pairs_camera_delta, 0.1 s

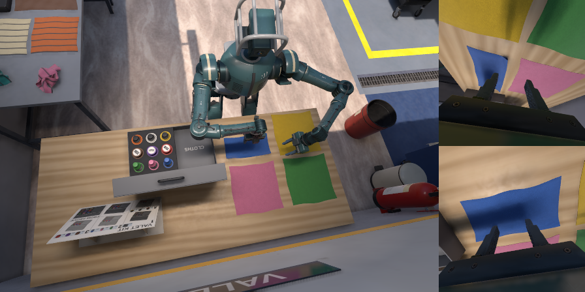R 181 -29 1293, -10 32 94, 98 -12 14, 56. L 380 16 1258, -55 35 75, 17 93 -31, 56. Base. Camera 1287, 10 -31 -94

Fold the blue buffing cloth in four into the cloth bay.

R: position x=-3 y=+8 z=+22 rotation rx=+0.0 ry=+0.0 rz=-0.1 | L: position x=+0 y=+0 z=+0 rotation rx=-0.1 ry=+0.1 rz=+0.1 | base forward=+0 left=+0 turn_left=+0.0
